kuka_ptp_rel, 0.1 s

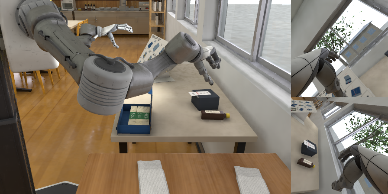R joints 14 75 -26 122 26 -31 27, 641 -376 290, 57 -7 -82, 70 56 43, 76, tips 11 7 134, 26 101 136, 7 98 136, -11 44 71. L joints -10 59 -4 124 5 -14 42, 581 400 302, 76 -13 -64, -58 31 -75, 104, tips 8 17 129, 24 -120 130, 7 -120 131, -11 -121 127. Torso joints 785. Base. Camera 25 -1089 573, 39 83 -39, 90 -43 0

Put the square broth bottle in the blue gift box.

R: PTP_REL {A1 7.42, A2 -1.91, A3 -6.54, A4 -3.69, A5 6.19, A6 -2.00, A7 -6.48}
R: GRIP(60.4)
R: SET_index({index_x 0.3, index_y -3.8, index_z 0.1})
R: SET_middle({middle_x 0.0, middle_y -3.1, middle_z 0.0})
L: PTP_REL {A1 -0.07, A2 0.01, A3 0.06, A4 0.06, A5 -0.01, A6 0.00, A7 0.01}
SET_base({forward 0.0, left 0.0, turn_left -0.05})
